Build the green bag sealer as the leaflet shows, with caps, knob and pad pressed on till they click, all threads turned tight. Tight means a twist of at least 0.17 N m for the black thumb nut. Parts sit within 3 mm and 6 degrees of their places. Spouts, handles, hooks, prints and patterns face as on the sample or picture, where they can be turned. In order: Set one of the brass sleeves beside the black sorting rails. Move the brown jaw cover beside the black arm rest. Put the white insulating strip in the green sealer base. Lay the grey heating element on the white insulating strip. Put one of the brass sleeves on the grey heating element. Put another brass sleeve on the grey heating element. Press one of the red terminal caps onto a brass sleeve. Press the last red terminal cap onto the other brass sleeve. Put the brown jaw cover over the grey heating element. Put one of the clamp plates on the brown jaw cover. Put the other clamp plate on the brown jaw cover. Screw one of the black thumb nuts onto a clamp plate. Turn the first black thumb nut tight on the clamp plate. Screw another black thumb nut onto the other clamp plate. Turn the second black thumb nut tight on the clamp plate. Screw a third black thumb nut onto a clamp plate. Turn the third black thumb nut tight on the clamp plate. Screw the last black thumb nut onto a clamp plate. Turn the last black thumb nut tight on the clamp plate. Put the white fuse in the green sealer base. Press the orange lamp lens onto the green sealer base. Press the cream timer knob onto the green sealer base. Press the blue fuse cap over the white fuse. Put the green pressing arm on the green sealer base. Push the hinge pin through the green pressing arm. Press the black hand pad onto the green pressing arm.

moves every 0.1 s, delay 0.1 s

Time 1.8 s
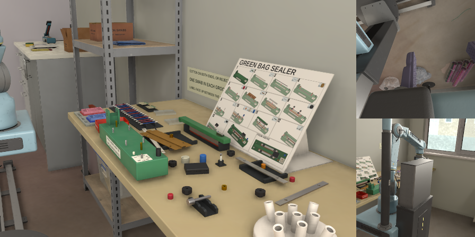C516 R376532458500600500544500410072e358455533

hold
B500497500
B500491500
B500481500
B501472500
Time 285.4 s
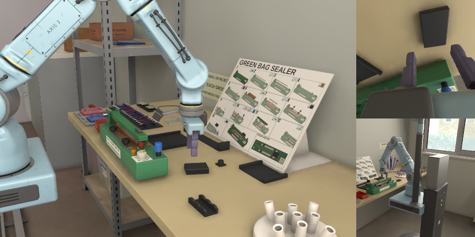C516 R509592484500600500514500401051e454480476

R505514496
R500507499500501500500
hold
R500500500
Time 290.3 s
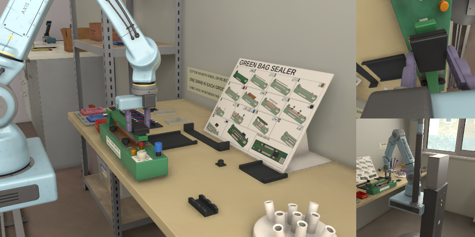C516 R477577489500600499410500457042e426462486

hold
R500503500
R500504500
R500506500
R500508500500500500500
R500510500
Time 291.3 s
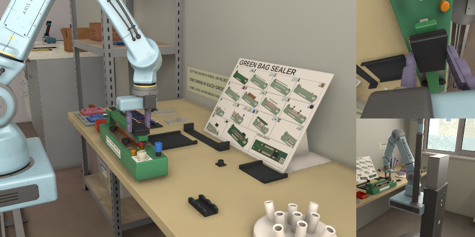C516 R477578489499600499410499457042e427463486

R499505500
R500502500
R500501500
R500500500
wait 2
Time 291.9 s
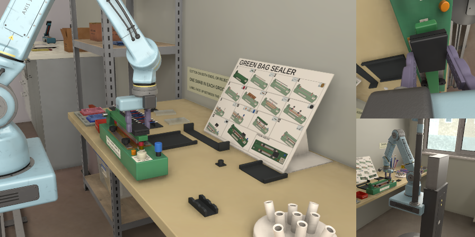C516 R477578489500600499410500457042e426463486

R500500500500500500510
R500500500500500500506
hold
hold
hold
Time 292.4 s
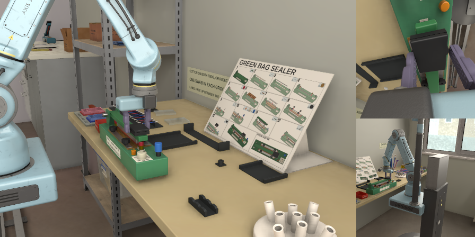C516 R477578489500600499410500457048e426462486

R501499501
R502495501
R501489500
R500481500
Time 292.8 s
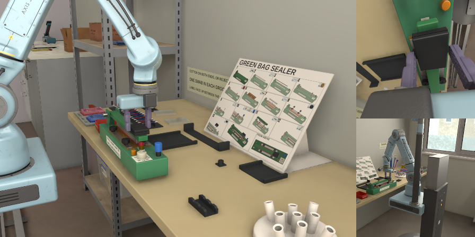C516 R477576489500600499410500457048e426462486

R500472500
R500467500500500500512
R500469500
R500476500
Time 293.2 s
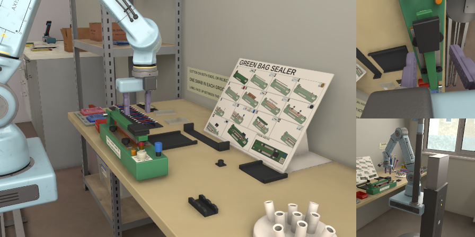C516 R477563489500600500410500457052e418458483

R501484499
R501491500
hold
hold
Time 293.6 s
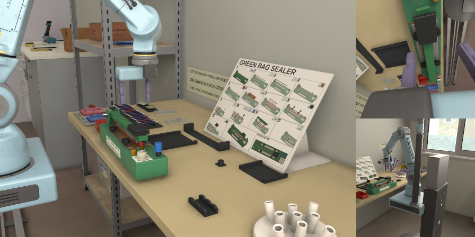C516 R477557489500600500410500457060e414456481

hold
hold
hold
hold
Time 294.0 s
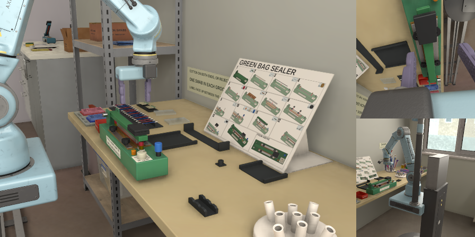C516 R477557489500600500410500457060e413456481

hold
hold
hold
hold
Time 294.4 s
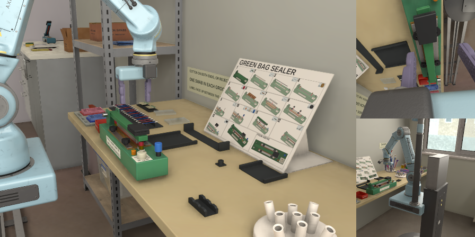C516 R477557489500600500410500457060e414456481

done
